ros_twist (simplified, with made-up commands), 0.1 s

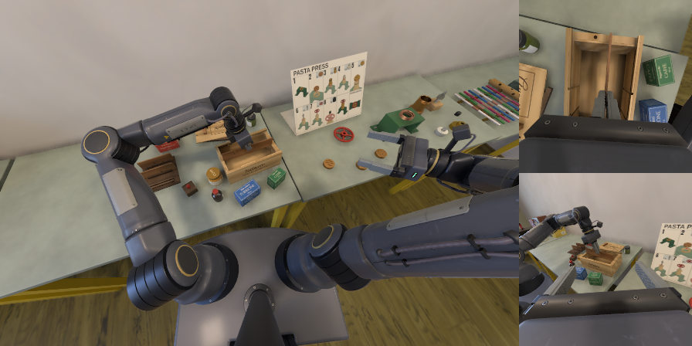R 311 -332 274, 57 80 -21, 80 -59 -6, 110. L 475 -1 117, 9 -24 -97, -94 -35 0, 3. Base. Camera 39 -7 649, 50 -5 -86, -9 -100 0

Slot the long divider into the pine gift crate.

right_twist: {linear: {x: 0.000, y: 0.000, z: 0.000}, angular: {x: 0.00, y: 0.00, z: 0.00}}
right_gripper: {position: 0.110}
left_twist: {linear: {x: -0.011, y: 0.009, z: -0.053}, angular: {x: -0.18, y: -0.05, z: 0.00}}
left_gripper: {position: 0.000}
cmd_vel: {linear: {x: 0.000, y: 0.000}, angular: {z: 0.00}}
